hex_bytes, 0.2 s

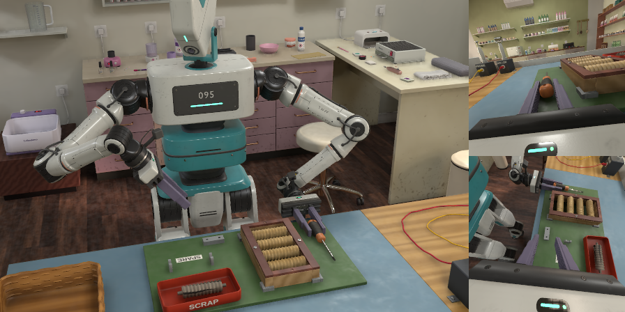R -163 760 1364, 60 79 15, 24 0 -97, 43. L 220 903 1412, 24 5 -97, -97 0 -24, 33. Base. Camera 927, -1 42 91, 100 3 0

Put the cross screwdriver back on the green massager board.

800800800800800800A9D800800800800800800974800800800
